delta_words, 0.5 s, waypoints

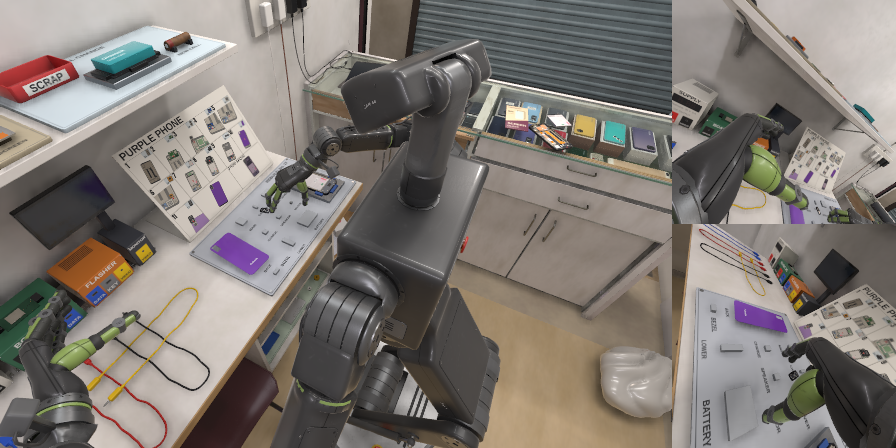R -148 717 716, -14 99 -6, -92 -15 -37, 86, tips 15 -2 125, 23 100 126, 6 98 125, -10 41 65, -21 39 59. L -370 464 245, 19 18 97, 97 11 -21, 96, tips 15 12 123, 21 -106 124, 4 -106 125, -13 -107 122, -28 -104 102. Base. Camera 773, -1 75 66, 100 1 0

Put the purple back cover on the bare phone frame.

R left 85 down 6 near 89 tipaway 2 ccw 23 tipright 4 open 3t500497499i500500499m500500500r500500501l500500501 L left 1 down 1 near 1 tipaway 0t500500500 B500500500
